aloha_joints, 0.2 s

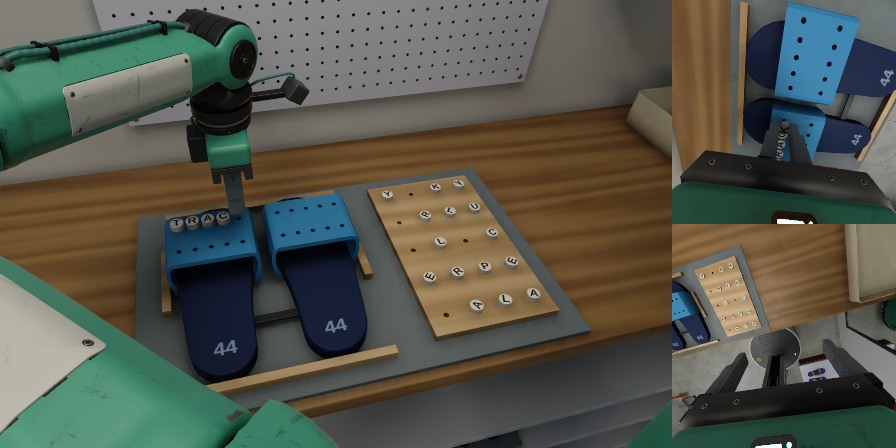R joints 124 42 -90 105 -59 105 -113, 489 -185 400, 0 0 -100, 0 -100 0, 110. L joints 103 55 -109 97 96 -81 -44, 604 346 113, -1 0 -100, -100 -9 1, 15. Torso joints 595. Camera 75 304 565, 71 -13 -69, -15 -99 3
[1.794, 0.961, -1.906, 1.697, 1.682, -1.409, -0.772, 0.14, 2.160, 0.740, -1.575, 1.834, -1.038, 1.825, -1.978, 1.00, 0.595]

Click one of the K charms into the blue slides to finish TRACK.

[1.790, 0.960, -1.906, 1.696, 1.679, -1.405, -0.771, 0.00, 2.160, 0.740, -1.575, 1.834, -1.038, 1.825, -1.978, 1.00, 0.595]
